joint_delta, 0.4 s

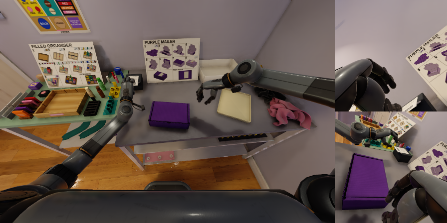R joints 66 85 -80 100 -52 44 139, 523 -187 160, -13 11 -98, 59 80 1, 18, tips 17 30 123, 25 64 125, 6 64 124, -14 64 121. L joints 13 34 -29 86 -79 -34 116, 688 223 124, 86 9 -50, -50 -4 -86, 31, tips 17 -23 124, 26 -70 124, 6 -71 124, -15 -71 121. Torso joints 603. Base. Head 0 53. Camera 125 -1 590, 61 0 -80, 0 -100 0

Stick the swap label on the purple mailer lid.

R500500500500501500499501t500500500i500500500r500500500 L545515473383407500657499t500500500i500500500m500500500r500500500 B500500500
